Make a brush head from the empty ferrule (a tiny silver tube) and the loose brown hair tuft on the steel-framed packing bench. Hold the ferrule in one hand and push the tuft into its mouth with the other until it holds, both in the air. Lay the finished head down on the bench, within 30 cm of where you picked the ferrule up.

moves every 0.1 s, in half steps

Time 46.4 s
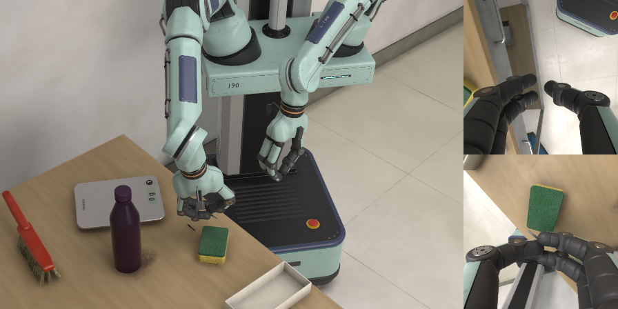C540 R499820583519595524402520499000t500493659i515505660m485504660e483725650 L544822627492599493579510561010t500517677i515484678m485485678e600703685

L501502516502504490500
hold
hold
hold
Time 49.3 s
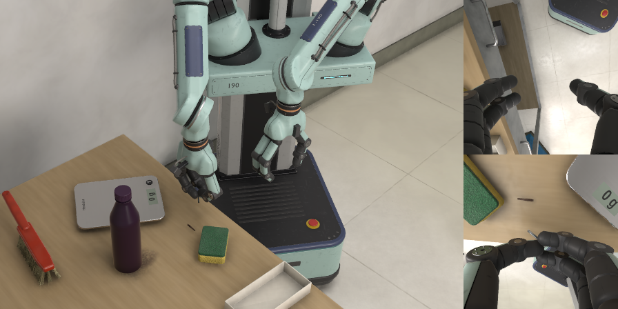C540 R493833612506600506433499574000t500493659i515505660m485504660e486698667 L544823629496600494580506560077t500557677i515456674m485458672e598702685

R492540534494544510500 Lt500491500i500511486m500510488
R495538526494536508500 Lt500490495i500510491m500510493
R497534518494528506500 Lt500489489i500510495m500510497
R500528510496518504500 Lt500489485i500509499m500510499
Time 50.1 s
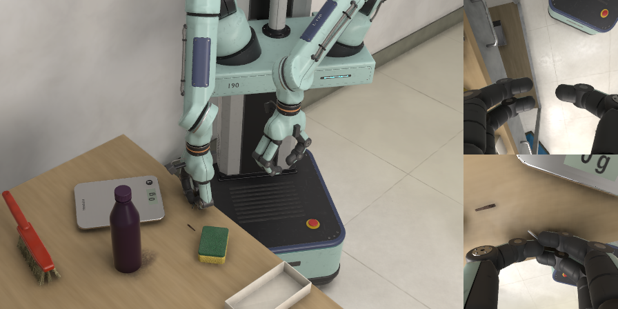C540 R492845618501600500458500591000t500493659i515505660m485504660e493700665 L544823629496600494580506560028t500532659i515481660m485482660e598702685

Lt500494500i500503500
Lt500494500i500503500
R500500500 Lt500494500
Lt500494500
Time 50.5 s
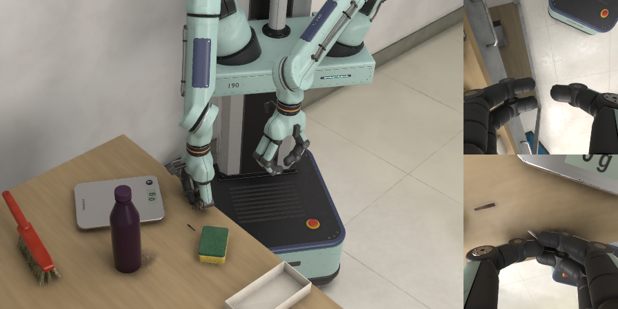C540 R492845618501600500458500591000t500493659i515505660m485504660e493700664 L544823629496600494580506560019t500525659i515483660m485484660e598702685

Rt500503498m500497498 Lt500495500
Rt500499499i500501499m500501499 Lt500495500
Rt500494500i500507500m500508500 Lt500499500i500501500m500501500
Rt500490501i500510500m500510500 Lt500498498i500503499m500503499
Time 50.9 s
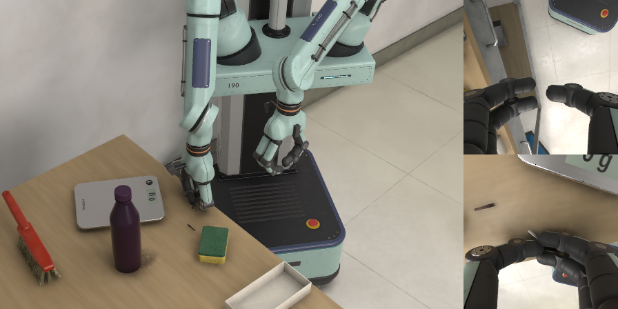C540 R492845618501600500458500591000t500492658i515506659m485506660e493700664 L544823629496600494580506560012t500519659i515484660m485484660e598702685

Rt500491501i500510501m500510501 Lt500500499i500500501m500500501
Rm500506500 Lt500498499i500501499m500501499
Ri500503500 Lt500499501i500499500m500499500
Li500499500m500499500
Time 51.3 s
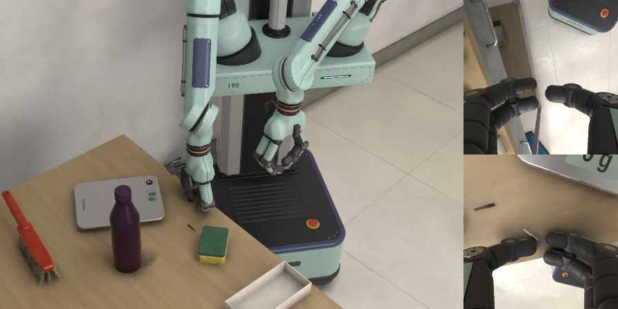C540 R492845618501600500458500591010t500483659i515516660m485515660e493700664 L544823629496600494580506560010t500518658i515485659m485485659e598702685

hold
hold
R500488500 L490500496
R500476500 L478500491500500502500
R498466500500492502500e491478520 L465502486
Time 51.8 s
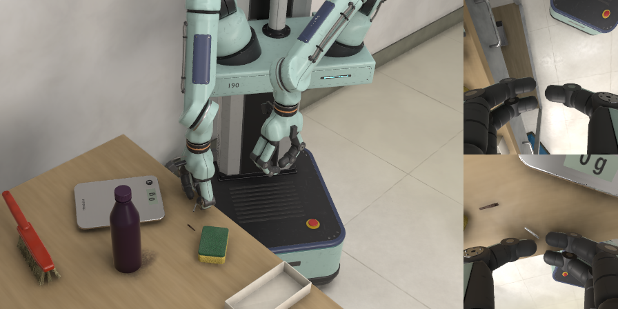C540 R492843618501600500458500591010t500483659i515516660m485515660e493698666 L542823628496600494580507560011t500518658i515484660m485485660e596703685

R494460500500480502500e485476521 L453504480
R480450495500468502500 L439504473500498502500
R460444492502458502500 L429506469
R431456485502448502500 L418508464500498502500
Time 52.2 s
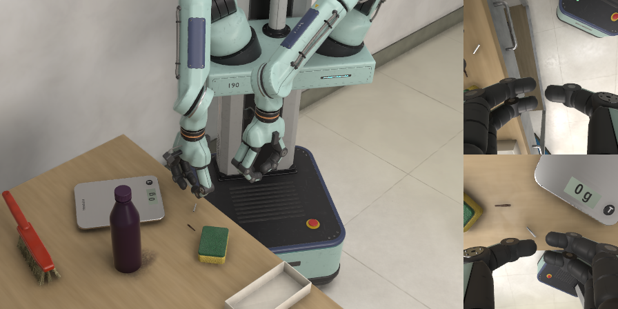C540 R486832617499600500436499577010t500483659i515516660m485515660e488693671 L528824622495600495579507560011t500518658i515484660m485484660e588710682

R407474480502442502500 L410512460498498504500
R393490475502440502500 L406516458498498504500
R395496475502440502500 L410518458498498504500
R403500478502442502500 L420520462
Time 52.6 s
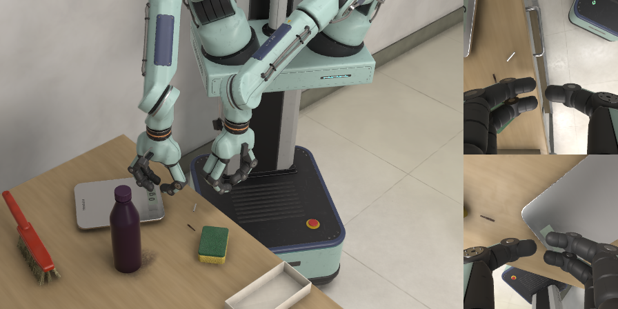C540 R465830612497600500409497542010t500483659i515516660m485515660e474695672 L509827614493600494578509562011t500518658i515484660m485484660e573724678

R413502480502448502500 L431524467498498502500
R429504485500458502500 L445528475498498502500
R445504487500468500500 L459530482498498504500
R462502492500480500500 L476526489
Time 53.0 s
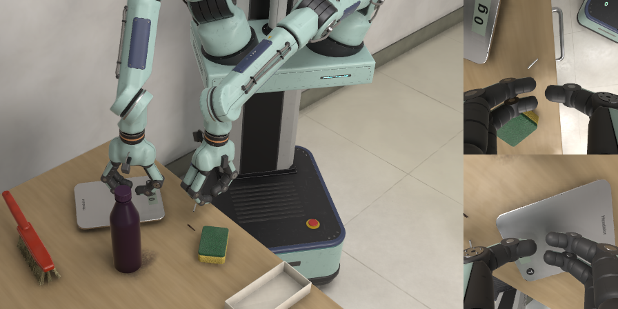C540 R450830609497600500401497515010t500483659i515516660m485515660e465699672 L498833609492599494577510563011t500518658i515484660m485484660e561739678

R476500495500490502500 L490520494
R488500497500496502500 L496512498500500500500
L500504498
hold
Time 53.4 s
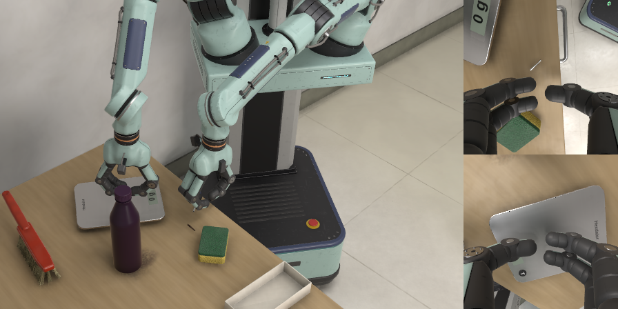C540 R448830609496600500401496512010t500483659i515516660m485515660e463700672 L498835609492599494577510563011t500518658i515484660m485484660e560743678

hold
hold
L494504502
L486510501
L482514503
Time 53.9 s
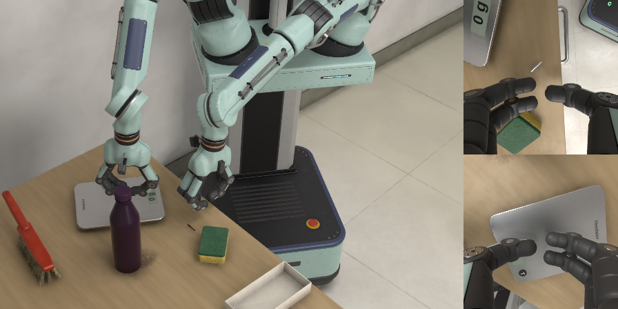C540 R448830609496600500401496512010t500483659i515516660m485515660e463700672 L496836609492599494577510563011t500518658i515484660m485484660e559745678

L480516501
L480520501498500500500
L482524501
L486522501
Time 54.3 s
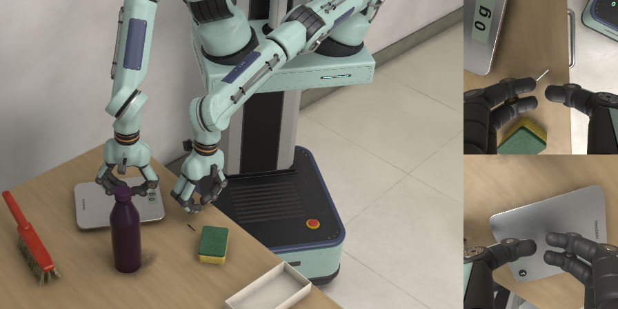C540 R448830609496600500401496513010t500483659i515516660m485515660e463700672 L493840609492599493577510563011t500518658i515484660m485484660e555750679

L490520502
L496518502
L498516500
L500512500
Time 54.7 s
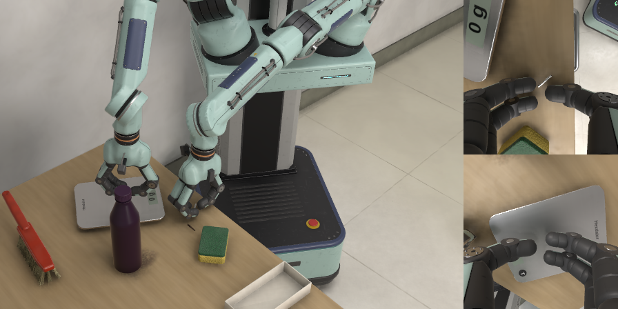C540 R448830609496600500401496513010t500483659i515516660m485515660e463700672 L491844610492599493577511563011t500518658i515484660m485484660e553754680

L500508500
L500504500
hold
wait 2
Lt500498500i500501500m500501500
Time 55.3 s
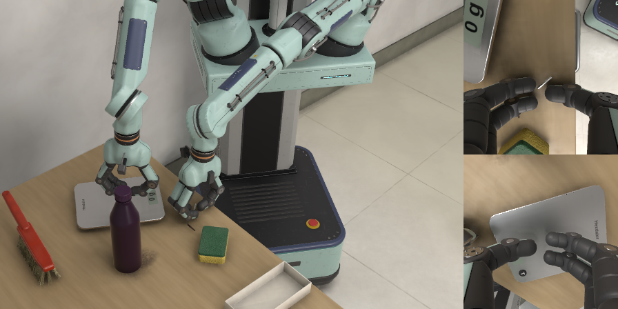C540 R448830609496600500401496513010t500483659i515516660m485515660e463700672 L491845609492599493577511563010t500517658i515484660m485484660e553755680

L498500500t500495500i500505500m500505500
hold
Li500505500m500505500
L500500500t500497501i500505500m500505500
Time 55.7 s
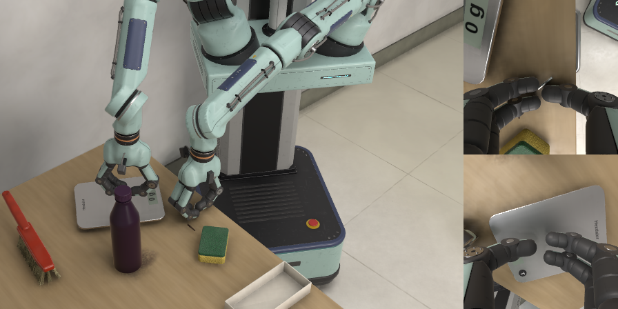C540 R448830609496600500401496513010t500483659i515516660m485515660e463700672 L491846610492599493577511563001t500513658i515489660m485489660e553755680

Lt500497500i500505500m500505500
Lt500497500
Lt500500499i500501500m500501500
Lt500497498i500503498m500502498
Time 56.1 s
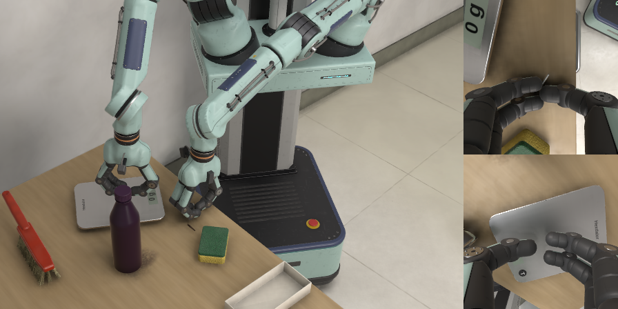C540 R448830609496600500401496513010t500483659i515516660m485515660e463700672 L491846610492599493577511563000t500510658i515493660m485493660e553755680

Lt500494497i500505497m500505497
Lt500493497i500506497m500506497
Lt500495498i500504498m500504498
Lt500497498i500503499m500503499
hold
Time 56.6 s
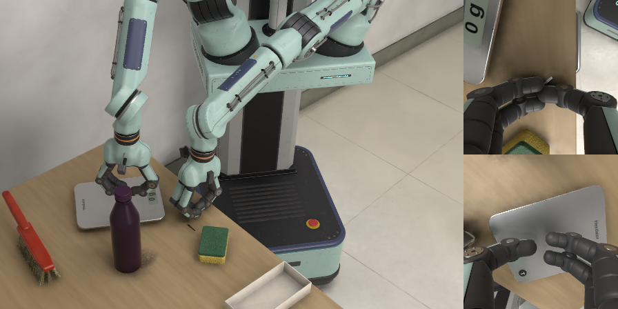C540 R448830609496600500401496513010t500483659i515516660m485515660e463700672 L491846610492599493577511563000t500508657i515495659m485496659e553755680

L500496500t500496498
L500494500
L500490500i500504498
L502486500
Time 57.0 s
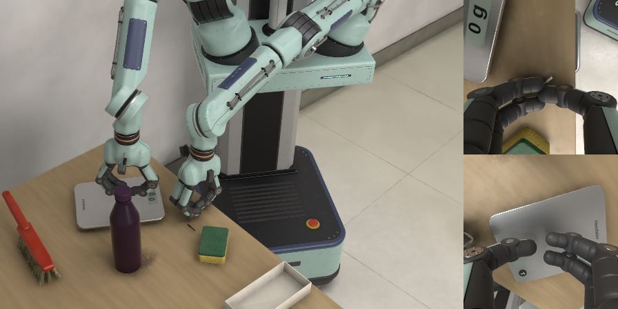C540 R448830609496600500401496513010t500483659i515516660m485515660e463700672 L491844609492599493577511563000t500507657i515495659m485495659e553755680

L502484500i500503499
L500486502
L500490502
L500494500
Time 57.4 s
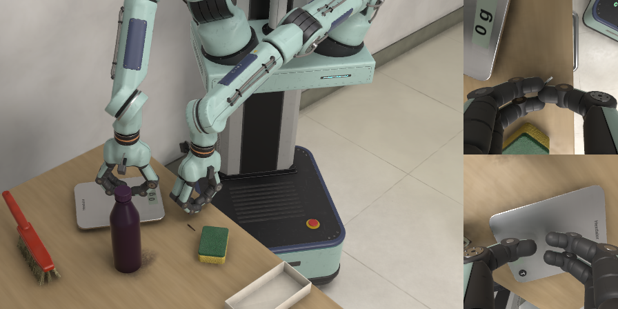C540 R448830609496600500401496513010t500483659i515516660m485515660e463700672 L491842610492599493577511563000t500508657i515495659m485495659e553752680

hold
hold
Lm500502499
L500498500
L500492500t500497498
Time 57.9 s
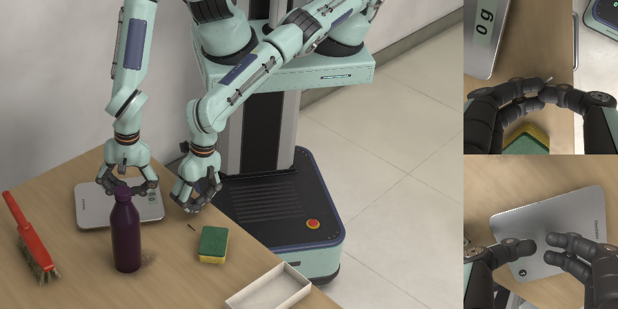C540 R448830609496600500401496513010t500483659i515516660m485515660e463700672 L491841609492599493577511563000t500507657i515495659m485495659e553752680

L502482500500500504500
L504476498499498512500
L506470494497498520500
L510464490499496532500e591436470
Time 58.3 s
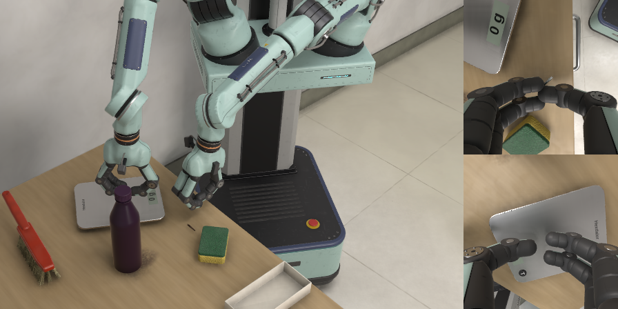C540 R448831609496600500401496513010t500483659i515516660m485515660e463700672 L491836609482598492575519563000t500508657i515495659m485495659e559744678

L515454487498494540500
R510498498 L521452479498494548500
R522498497 L523454471498494550500
R538500496e512498497 L528462463500494552500
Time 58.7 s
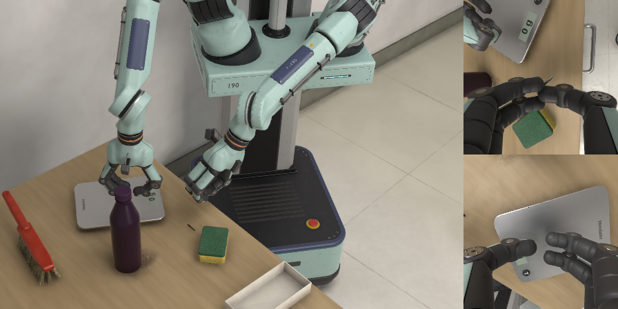C540 R451830608496600500401496513010t500483659i515516660m485515660e464700672 L494826604452587489562543566000t500508657i515495659m485495659e584735671

R552502492 L530468457500494552500
R566504491 L534476453502494552500
R579504488 L534480451502496552500
R589508488 L534486448502496552500
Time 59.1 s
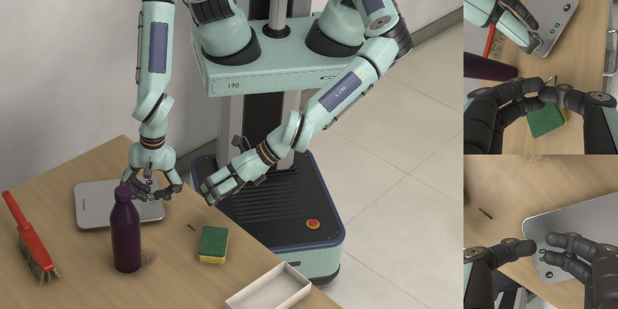C540 R463831606496600500401496512010t500483659i515516660m485515660e470699670 L499821596428568488543559568000t500508657i515495659m485495659e608746665

R597512486500500502500 L534492446502498552500
R593516488 L534496446502498552500
R583518488 L534500448504498552500
R566520491 L530502455502498546500
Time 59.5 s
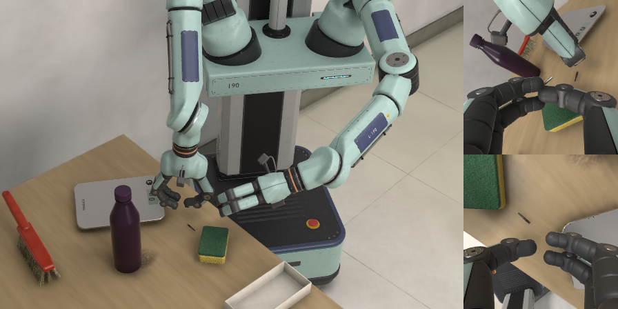C540 R484835603495600500401495512010t500483659i515516660m485515660e482701665 L506818583407535488517569571000t500508657i515495659m485495659e618772664

R552520492 L524504465502498536500
R538516496 L517504475501500522500
R526512497 L511504484501500512500
R514504499500500500500 L504502492
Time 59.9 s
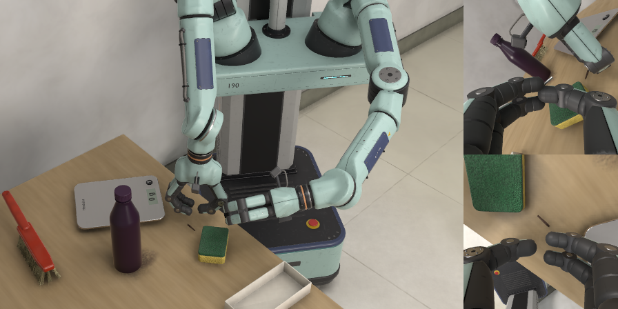C540 R491838602495600500401495513010t500483659i515516660m485515660e487703662 L509819579403522488507570571000t500508657i515495659m485495659e614784666

hold
R500500500
hold
hold
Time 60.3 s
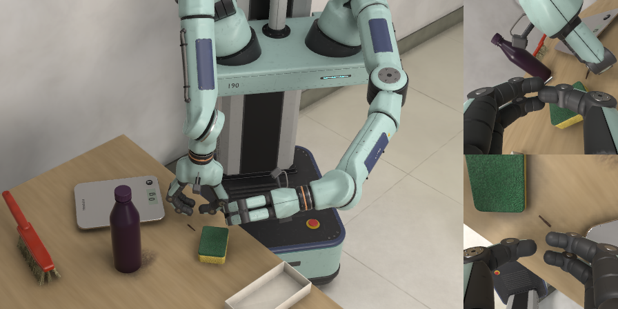C540 R491838602495600501401495513010t500483659i515516660m485515660e488704662 L509819578403522487506570571000t500508657i515495659m485495659e613784666

R494504494 L500500500
R488508489500500498500
R485514485500500496500
R485516485500500496500e474520489
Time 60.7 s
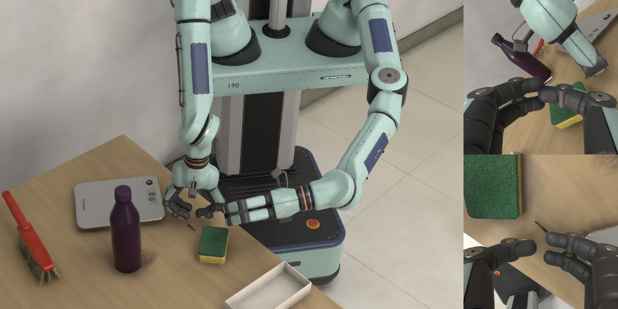C540 R489840600496600501401496513010t500483659i515516660m485515660e486706661 L509819578403522487506570571000t500508657i515495659m485495659e613784666

R487518487
R488522491500500498500
R494522494
R498518498500500498500
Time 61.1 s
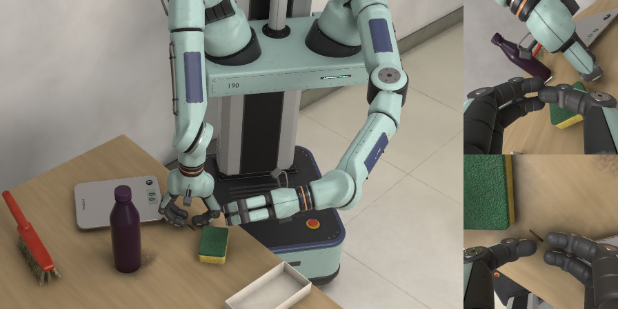C540 R487844598498600501401497513010t500483659i515516660m485515660e483710658 L509819578403522487506570571000t500508657i515495659m485495659e613784666

R500512500
R500508500
R500504500
hold
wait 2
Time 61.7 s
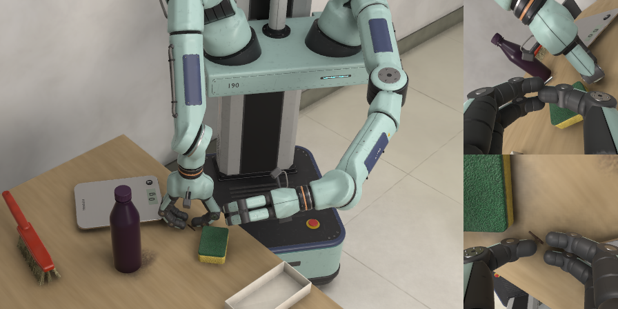C540 R487846598498600501401498513010t500483658i515516660m485515660e482711658 L509819578403522487506570571000t500508657i515495659m485495659e613784666

R502502500t500502500i500498500m500498500
Rt500506500i500495500m500495500
hold
Ri500495500m500495500
Rt500503500i500495500m500495500
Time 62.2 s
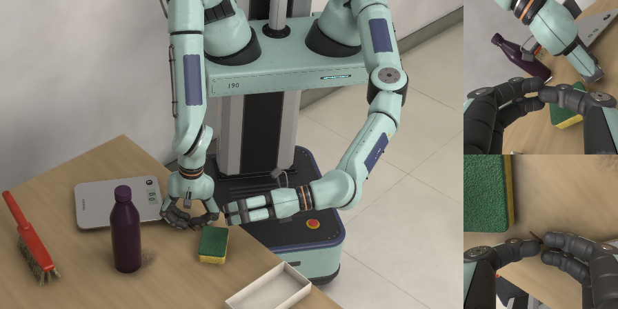C540 R487846598498600501401498513000t500489658i515511660m485511660e483711658 L509819578403522487506570571000t500508657i515495659m485495659e613784666

Rt500503500i500495500
Rt500500499i500499500m500499500
Rt500503498i500497498m500497498
Rt500506496i500495497m500495497
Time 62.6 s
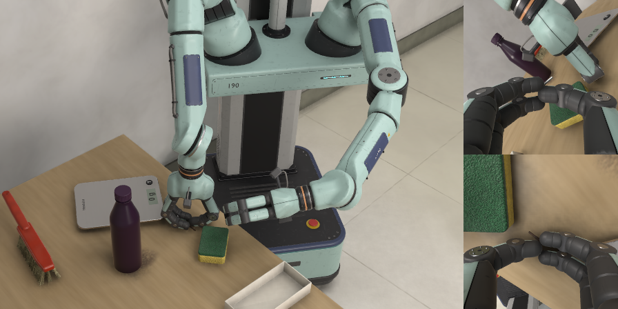C540 R487846598498600501401498513000t500490657i515507659m485507660e483711658 L509819578403522487506570571000t500508657i515495659m485495659e613784666

Rt500507497m500494497
Rt500504498i500497499m500496498
Rt500502500i500498500m500499500
Rt500500501i500499500
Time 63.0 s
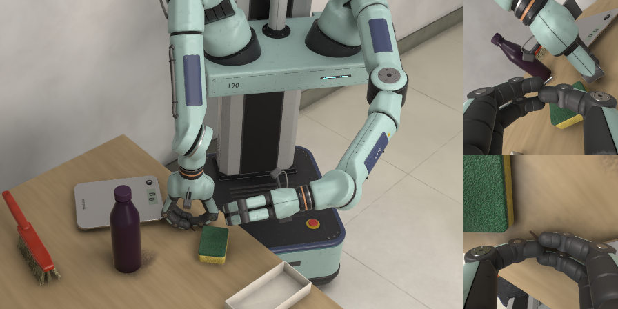C540 R487846598498600501401498513000t500493657i515506659m485505658e483711657 L509819578403522487506570571000t500508657i515495659m485495659e613784666

hold
Rt500501500m500499500
hold
R500494502
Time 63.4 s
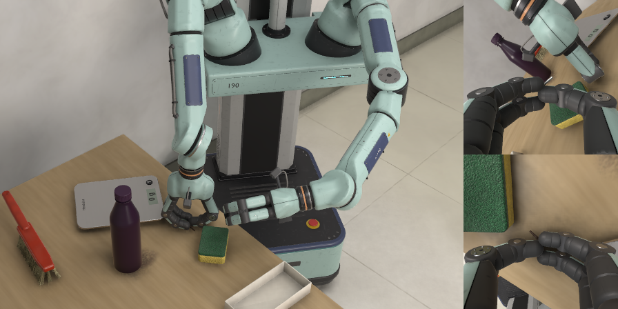C540 R487846598498600501401498513000t500492658i515506659m485506659e483711657 L509819578403522487506570571000t500508657i515495659m485495659e613784666

R500484502
R500476500500502496500 L496500502
R498478500500506490500 L486502503
R494480502503512480500 L474506507
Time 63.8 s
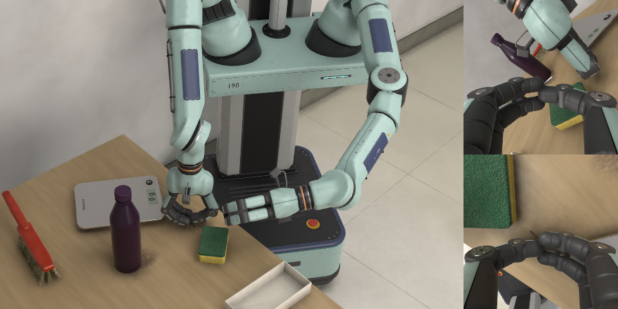C540 R488843598500600501401500514000t500492658i515506659m485506660e480709659 L509819579403522487506570571000t500508657i515495659m485495659e613784666

R494476504503516468500 L465508510
R492470504506520460500 L457510514498500498500
R490464506508522454500 L451512520
R490464506510524452500 L451514522
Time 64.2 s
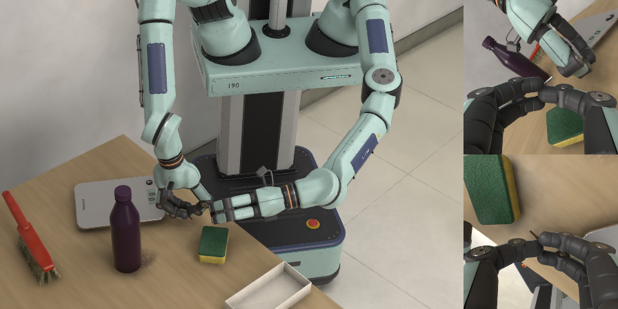C540 R487836599527596503407525528000t500492658i515506659m485506660e464710663 L499821582403522488507570571000t500508657i515495659m485495659e609785666

R490464506512524453500 L459512520
R492466508514522453500 L469508517500500500500
R492468510516520453500 L477504513
R493468512518518455500 L486504507
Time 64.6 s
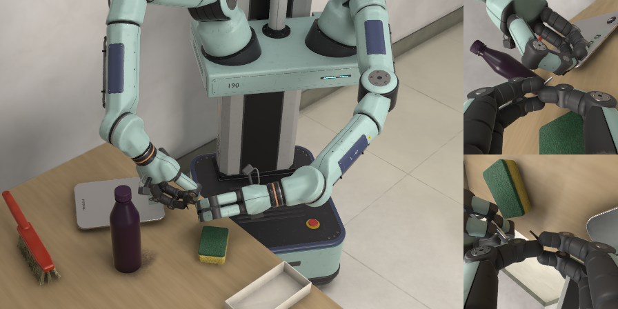C540 R486830601553584504423547543000t500492658i515506659m485506660e449716667 L493823585403523488507570571000t500508657i515495659m485495659e608786666

R495468512520518455500 L494502504
R500470510520516455500
R506476510520516455500e452558502
R512484507520512463500e464556496
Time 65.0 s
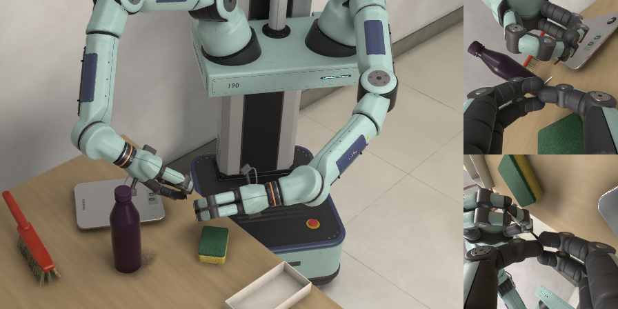C540 R486822603577563506446561558000t500492658i515506659m485506660e440725668 L491823586403523487507570571000t500508657i515495659m485495659e607786666

R514496503515508473500
R516502497509504482500
R518506495
R516506495
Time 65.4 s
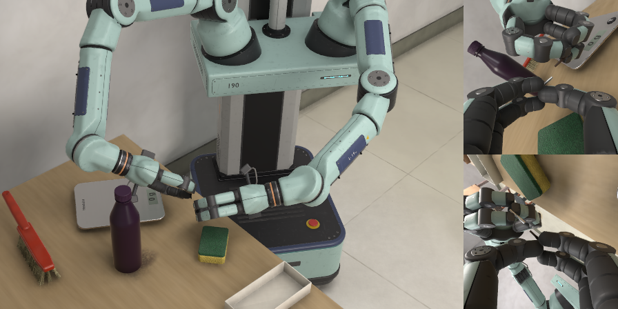C540 R489821603588548507460563567000t500492658i515506659m485506660e437733667 L491823586403523488507570571000t500508657i515495659m485495659e607786666

hold
hold
hold
R500500500494498500500
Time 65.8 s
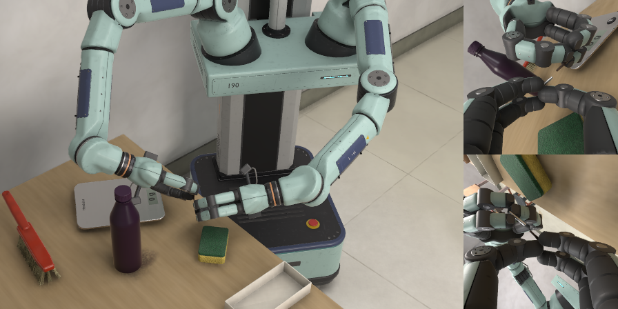C540 R491822602588548507461563567000t500492658i515506659m485506660e438733666 L491823586403523488507570571000t500508657i515495659m485495659e607786666

R500502498488494499500
R498504496484490499500
R498506494480488499500
R500506494478488499500
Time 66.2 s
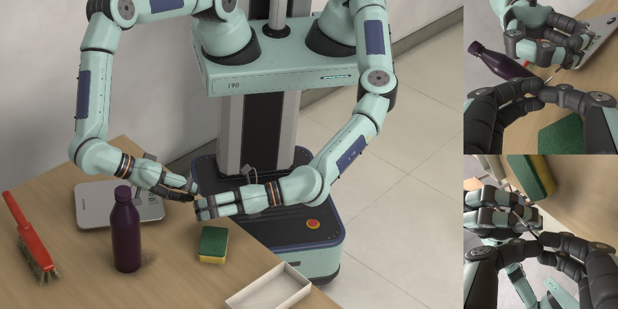C540 R490823602587548507457570557000t500492658i515506659m485506660e437735666 L491823586403523488507570571000t500508657i515495659m485495659e607786666

R500506494478488499500
R500504494480490499500
R500504496486492499500
R500502496492496500500t500502498i500499500
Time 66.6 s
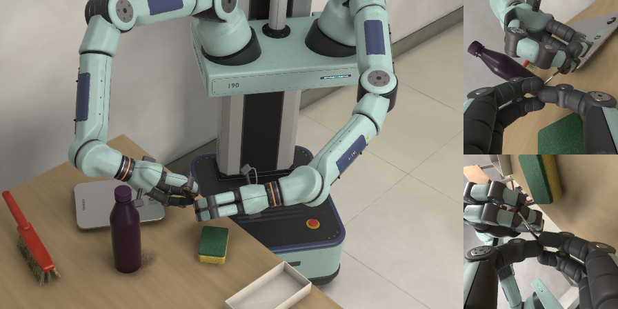C540 R490824600587548507454577544000t500492658i515506659m485506660e436736666 L491823586403523488507570571000t500508657i515495659m485495659e607786666

R500500496
R500500496
R500500498t500502499
R498502498
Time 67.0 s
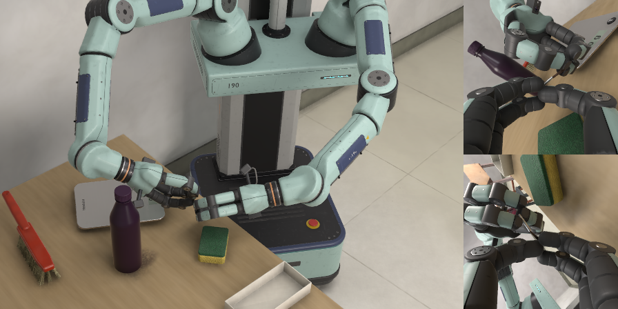C540 R490824600587548507453578542000t500492657i515506659m485506660e436737666 L492823586403523488507570571000t500508657i515495659m485495659e607786666

R498500498502502500500
R502498500510506500500
R504494500520510501500t500501499
R506492500524512501500i500498499
